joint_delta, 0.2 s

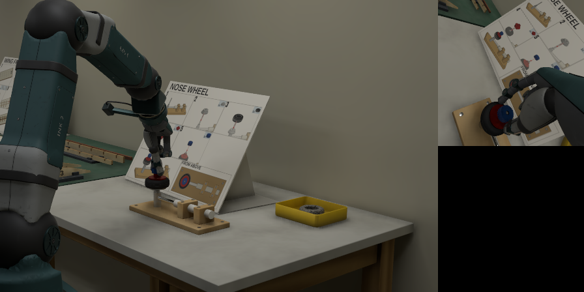R joints -34 14 101 28 0, 522 331 954, 0 0 -100, 83 56 0, 9, tips 0 29 125, 31 62 126, 7 44 72. Torso joints 477. Base. Camera -364 -1057 1314, 60 78 -18, 80 -61 2

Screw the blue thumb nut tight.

R500500500500500491t509514499i493487497m500500499 B500500500
